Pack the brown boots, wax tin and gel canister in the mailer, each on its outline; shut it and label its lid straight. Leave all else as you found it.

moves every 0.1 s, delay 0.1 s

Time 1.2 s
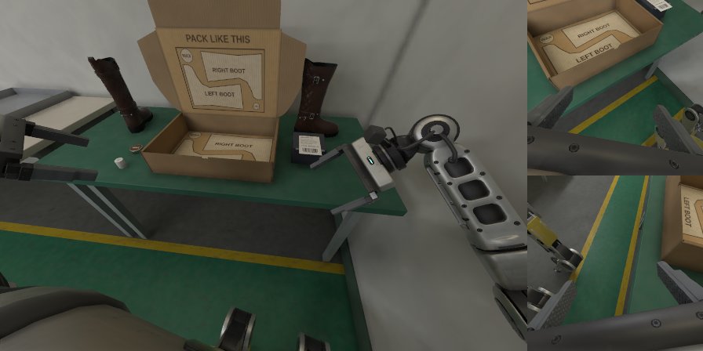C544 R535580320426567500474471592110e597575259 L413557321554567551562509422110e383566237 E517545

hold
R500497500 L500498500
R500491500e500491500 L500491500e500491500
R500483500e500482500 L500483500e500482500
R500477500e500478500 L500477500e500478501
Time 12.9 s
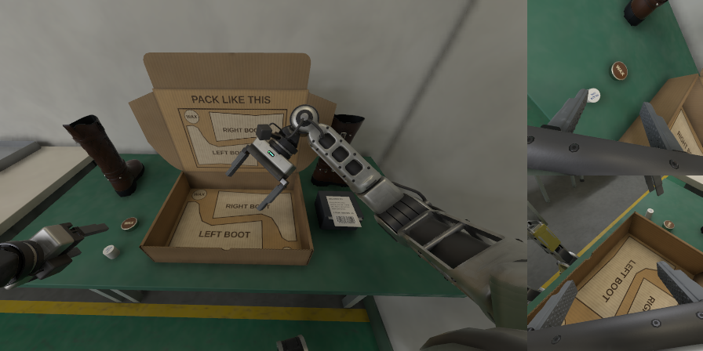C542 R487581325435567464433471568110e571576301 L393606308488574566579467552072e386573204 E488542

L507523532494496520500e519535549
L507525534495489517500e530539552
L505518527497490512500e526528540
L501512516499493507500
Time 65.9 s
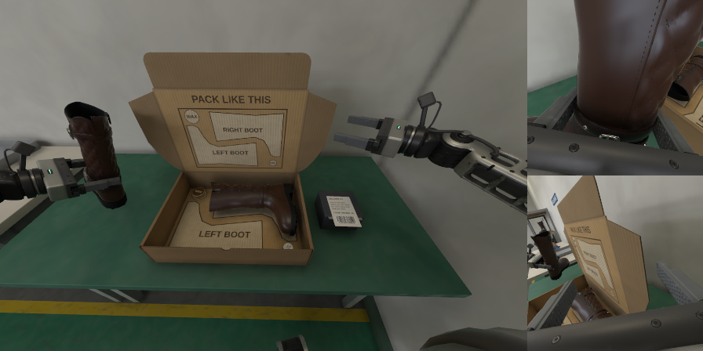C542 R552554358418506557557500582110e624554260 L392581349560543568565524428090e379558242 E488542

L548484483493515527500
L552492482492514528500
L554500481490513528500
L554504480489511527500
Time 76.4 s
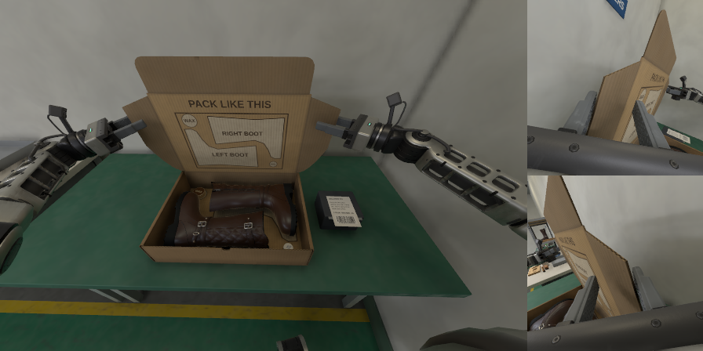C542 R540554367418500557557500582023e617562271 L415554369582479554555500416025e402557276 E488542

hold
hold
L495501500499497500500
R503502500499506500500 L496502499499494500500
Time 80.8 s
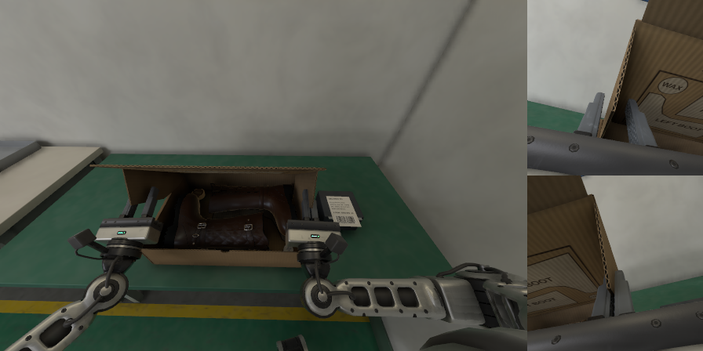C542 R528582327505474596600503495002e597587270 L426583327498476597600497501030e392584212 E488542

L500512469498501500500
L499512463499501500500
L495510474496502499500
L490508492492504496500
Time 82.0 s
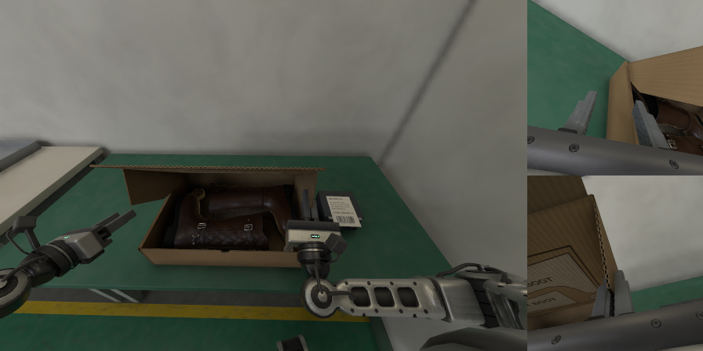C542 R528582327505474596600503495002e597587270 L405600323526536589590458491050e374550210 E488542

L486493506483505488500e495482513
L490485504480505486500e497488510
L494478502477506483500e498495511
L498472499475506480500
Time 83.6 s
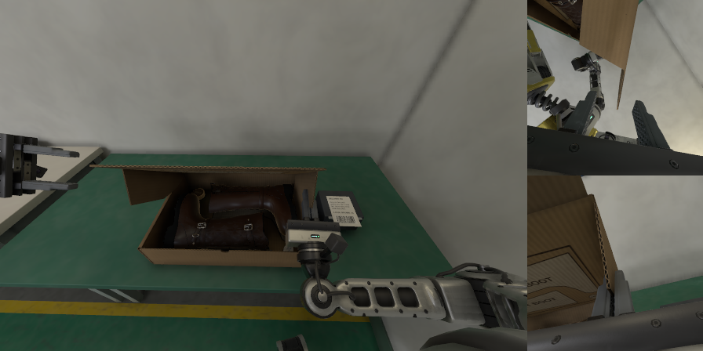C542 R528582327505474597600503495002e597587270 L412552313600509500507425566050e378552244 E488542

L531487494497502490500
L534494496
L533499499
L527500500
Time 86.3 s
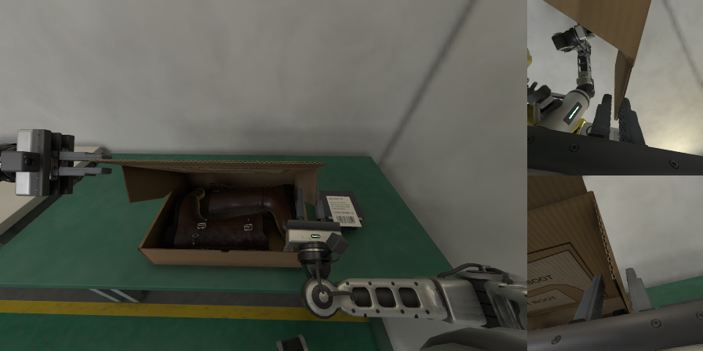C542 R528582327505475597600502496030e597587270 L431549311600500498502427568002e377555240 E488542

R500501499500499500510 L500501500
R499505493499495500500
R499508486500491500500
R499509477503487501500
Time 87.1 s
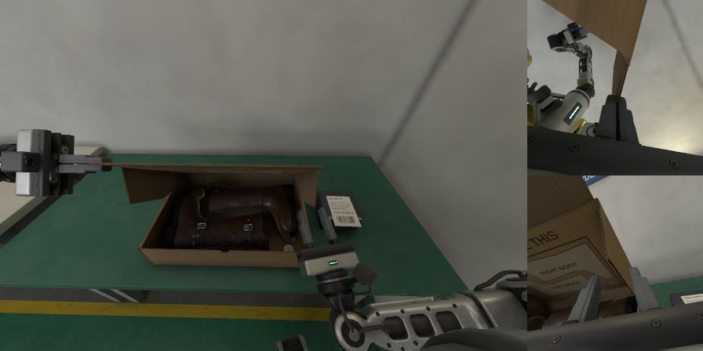C542 R529587314482472594598506520040e607581265 L431549311600500498501427568002e377555241 E488542

R526507508486499515500
R529509517482500518500
R529511525480499521510
R525513535479498526500
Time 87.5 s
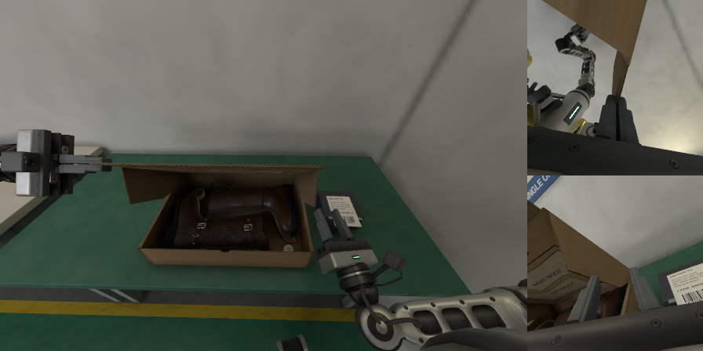C542 R542591320484493598591538518049e617566264 L431549311600500498501427568002e377555240 E488542

R519513545477497529500
R512511552476495532500
R505507555477493533500
R499501555479492533500
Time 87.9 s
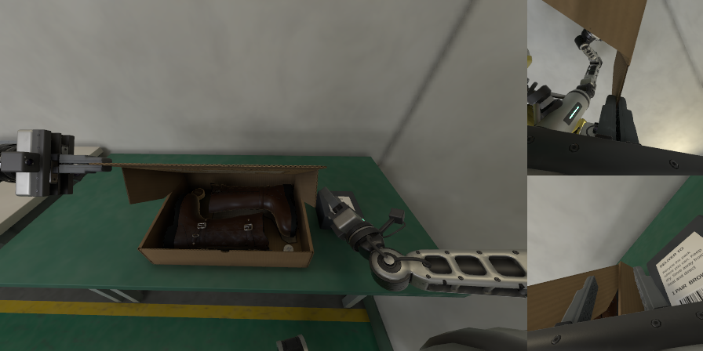C542 R548596342474517595562579503050e622553267 L431549311600500498501427568002e377555240 E488542

R494493551481491531500
R491484543484489527500
R489477531486489524500
R489472515488489521500
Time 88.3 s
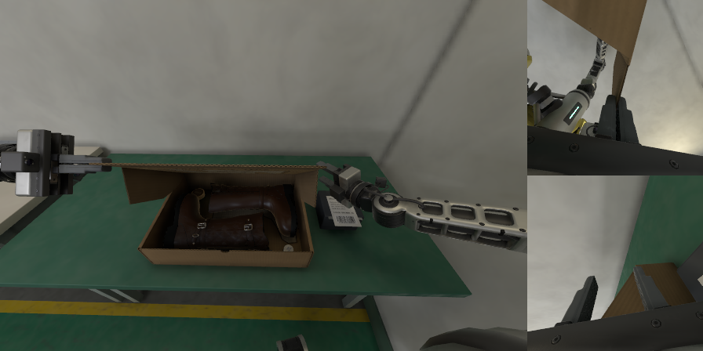C542 R544589360451524584524596487050e622550270 L431549311600500498501427568002e377555240 E488542

R491470503490490518500
R495478496493492512500
R497486493496494508500e503497493
R496490492497495506500e503501492
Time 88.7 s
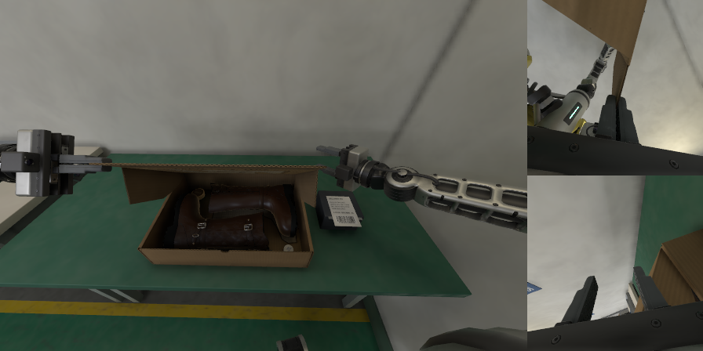C542 R542579360437521575507597478050e623547268 L431549311600500498501427568002e377555240 E488542

R496489492497495506500e501509490
R496489491496495507500e500520485
R499490490496495507500
R501489490496495507500
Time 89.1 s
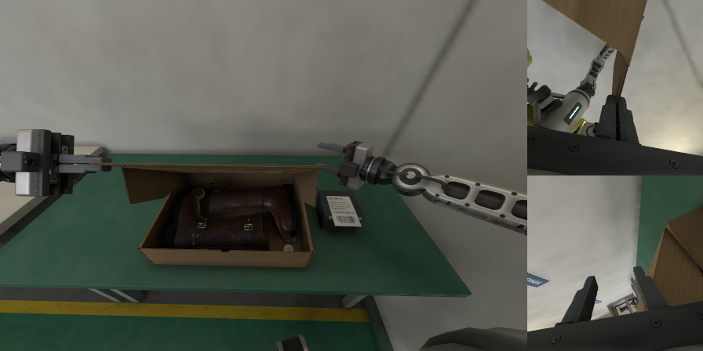C542 R540575356429519568499596473050e623554262 L431549311600500498501427568002e377555240 E488542

R501486487495494508500
R499481480494491511500
R499479472492487513500
R499477467490484514500
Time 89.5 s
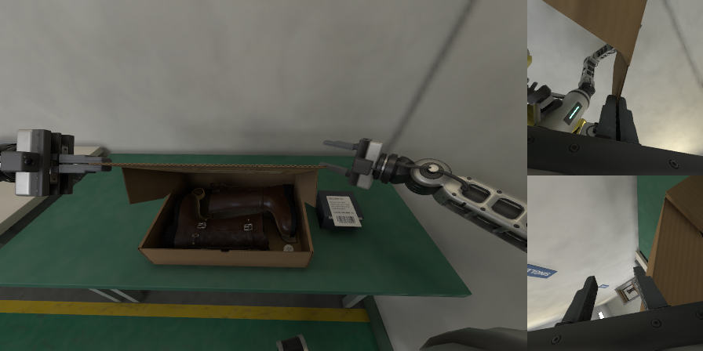C542 R540567347418513556489592462050e621563253 L431549311600500498501427568002e377555241 E488542

R499476463489482515500
R499476461488481515500
R499478461488481513500
R499481464489482511500
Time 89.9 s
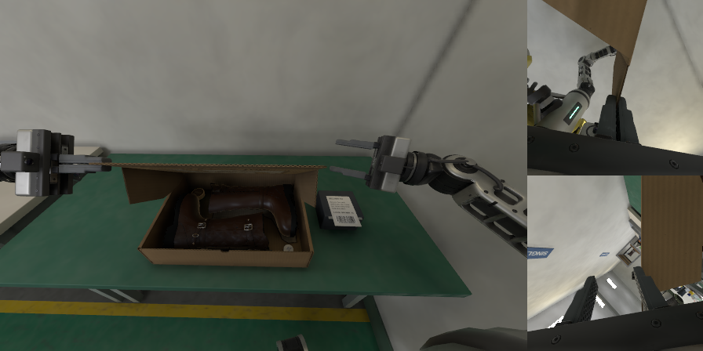C542 R540557330405502530484581443050e620567247 L431549311600500498501427568002e377555241 E488542

R499483465490483509500e498504494
R497483463493485505500e499501493
R492485464496487500500
R483489471499490498500
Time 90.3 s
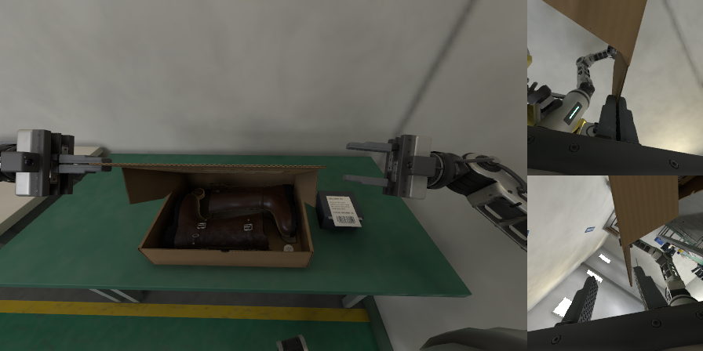C542 R539550314400497508492573432050e620567244 L431549311600500498501427568002e377555241 E488542

R475494482501493498500
R470497493
R470499499500499499500
R474500501
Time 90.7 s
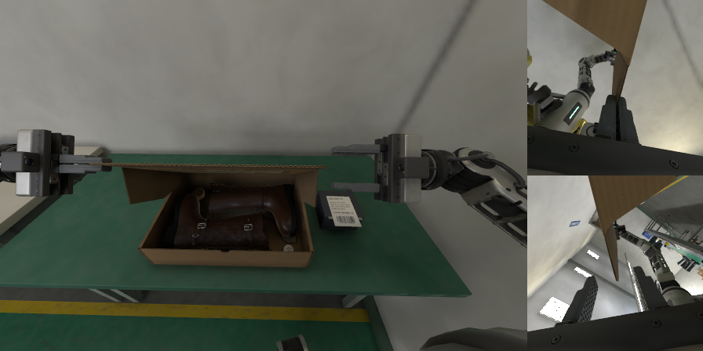C542 R527549309400500502499573432050e621564249 L431549311600500498501427568002e377555240 E488542

R481501502
R491501501
hold
hold
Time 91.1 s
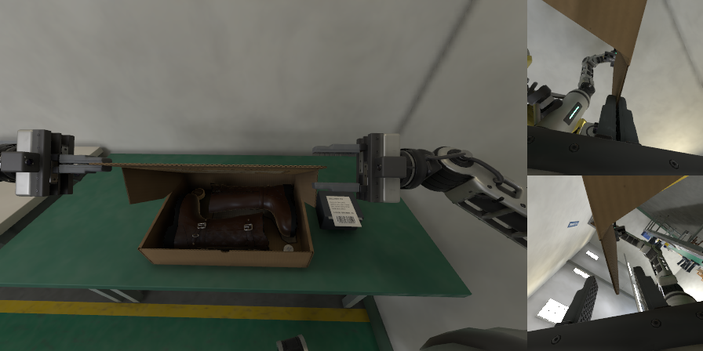C542 R522549309400500502499573432050e622562253 L431549311600500498501427568002e377555240 E488542

hold
hold
hold
R500500502
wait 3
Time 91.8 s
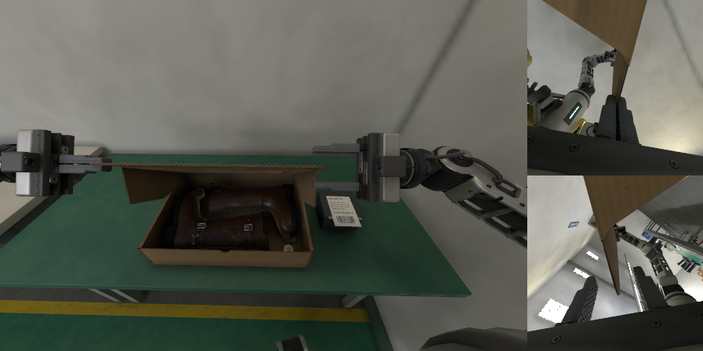C542 R522549309400500502498573432050e622562254 L431549311600500498501427568002e377555240 E488542

R500500500500500500460
R500500500500500500460
R500500500500500500460
R500500500500500500482
hold
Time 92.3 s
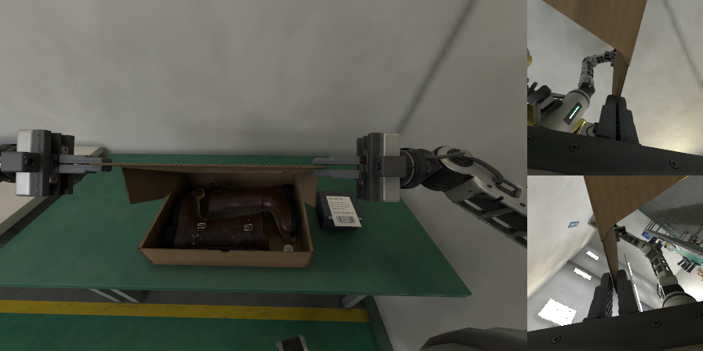C542 R522549309400500502499573432002e622562253 L431549311600500498501427568002e377555240 E488542

hold
R500501500502500500500 L500502499501500500500
R500503497505500500500 L500504497505500500500
R500507495509500500500 L500507494509500500500
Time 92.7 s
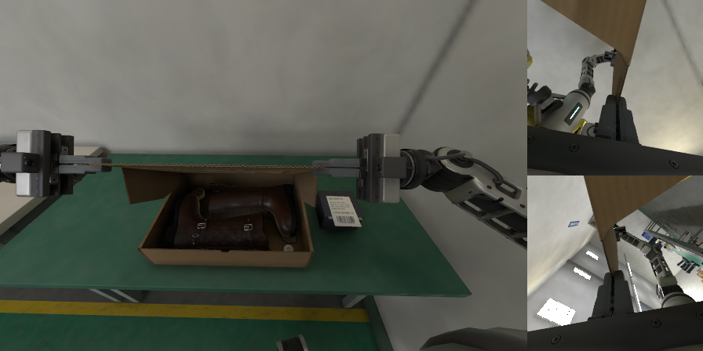C542 R522549309400500502498576435002e621563252 L431549311600500498501424565002e377555240 E488542

R500510492514500500500 L500511492513500500500
R500512491517500499500 L500513491516500500500
R500514491518500499500 L500515491518500500500
R499515491519500500500 L500515491519500500500
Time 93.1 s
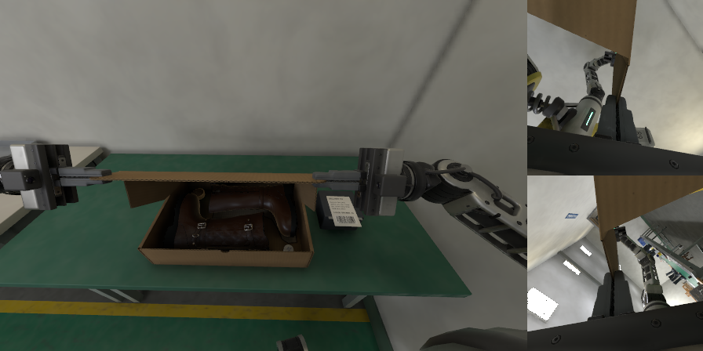C542 R522554305400500502499588453002e619569247 L431554307600500498501412547002e377557236 E488542

R499515492519500500500 L500516491519500500500
R499515493519500500500 L500516492520500500500
R499515493520500500500 L500516493520500500500
R499516494520500500500 L500516494519500500500
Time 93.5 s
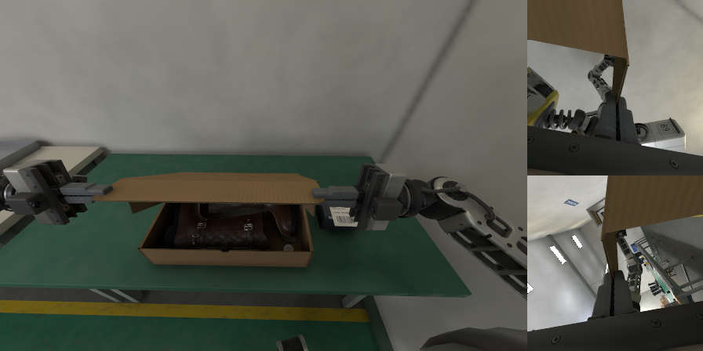C542 R522561301400500502499598479002e614576240 L431561303600500498500402521002e377559232 E488542

R499516494519500500500 L500517495519500500500
R499516495519500500500 L500517495520500500500
R499516496520500500500 L500517496520500500500
R499516497519500500500 L500517497519500500500
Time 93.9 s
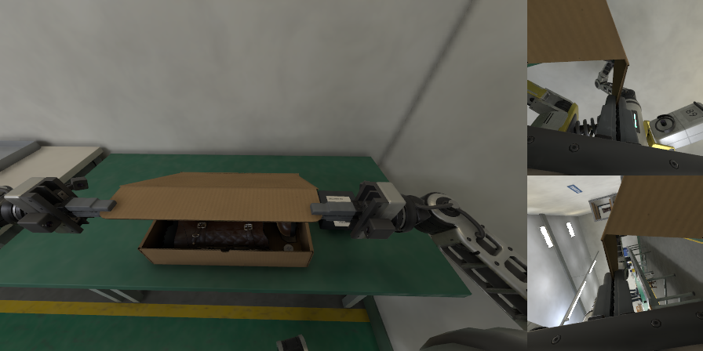C542 R522568299400500502500600508002e609582235 L431568301600500498500400493002e378562230 E488542

R499515497519500500500 L500516497519500500500
R499515498519500500500 L500517498519500500500
R499515499519500500500 L500517499519500500500
R499515499519500500500 L500517499519500500500
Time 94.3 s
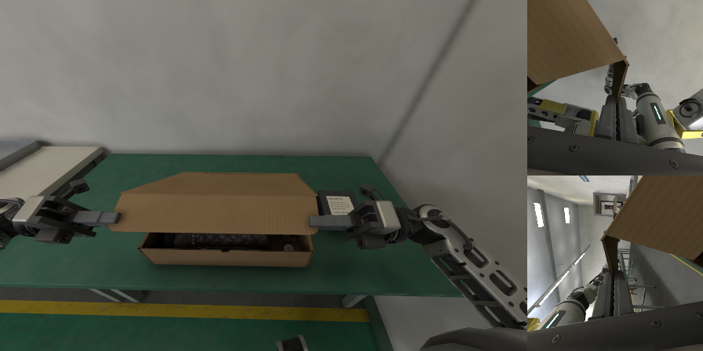C542 R522575298400500502500594535002e603587231 L431575299600500498499406465002e380566229 E488542

R499515500519500500500 L500516500519500500500
R499515501519500500500 L500516501519500500500
R499515501519500500500 L500516501519500500500
R499514502519501500500 L500516502519500500500
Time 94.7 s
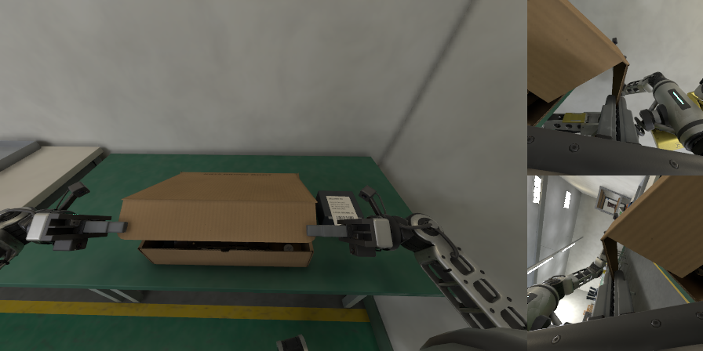C542 R522582298400500502501580560002e598590228 L431582299600500498499420440002e382571229 E488542

R499514503519501500500 L500515502519500500500
R499513503519500500500 L500514503519500500500
R499513504519500500500 L500514503519500500500
R499512504519500500500 L500514504519500500500
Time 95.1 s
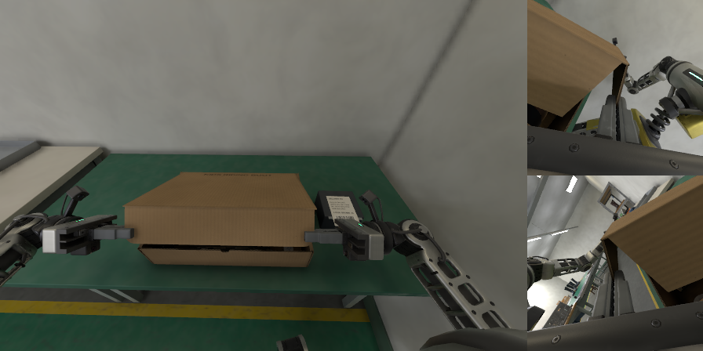C542 R522588299400500502501560580002e593594228 L431588300600500498499440420002e386575231 E488542

R499512504519501500500 L500513504518500500500
R499512505519501500500 L500513505518500500500
R499511505519500500500 L500512505519500500500
R499510506519500500500 L500512506519500500500
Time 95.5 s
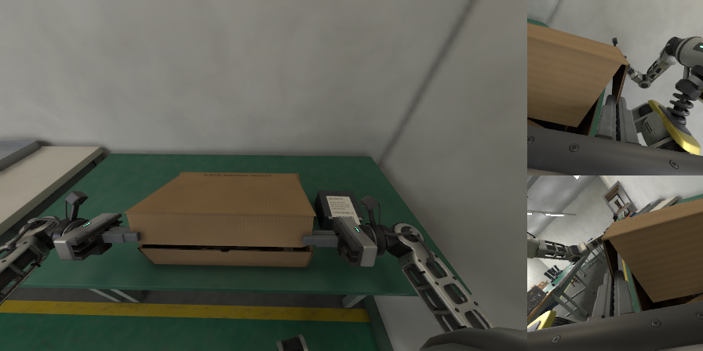C542 R522593300400500502502539592002e590596228 L431593302600500498498461408002e388578233 E488542

R500510506519500500500 L500511506518500500500
R500509506518500500500 L500510506518500500500
R500508506516500500500 L500509505516500500500
R499508504513500500500 L500509504513500500500
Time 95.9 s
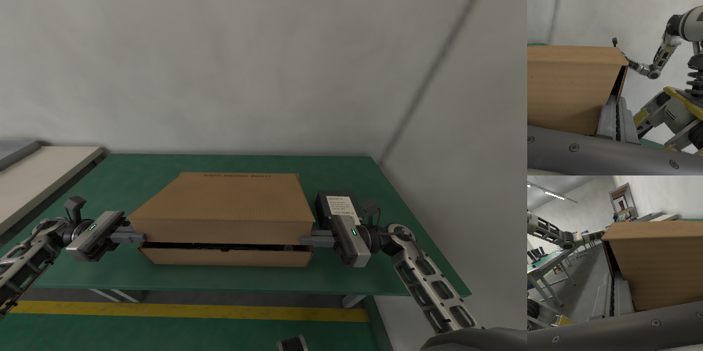C542 R522598303400500502502510599002e586598230 L431598305600500498498489401002e392582237 E488542

R499510502510501500500 L500512502510500500500
R500512500509501500500 L500513500509500500500
R500512499509500500500 L501514499508500500500
R500510499507500500500e492503499 L501512499507500500500
